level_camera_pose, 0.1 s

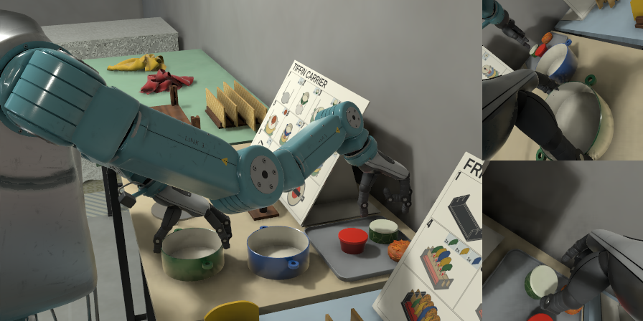R 269 543 1031, 0 100 0, 99 0 10, 46, tips 15 5 124, 15 88 125, 6 44 74. L -113 573 960, 0 100 0, -99 0 -13, 96, tips 15 20 118, 22 -110 121, 4 -110 122. Base. Camera 614, -1 38 92, 100 4 0
R567636508500600500599500510046t500500500i500500500m500500500 L472643490500600500401500487096t500500500i500500500m500500500 B500500500

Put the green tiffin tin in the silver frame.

Rt500501500 L472637490500600500401501487096t500490504i499511504m500503501
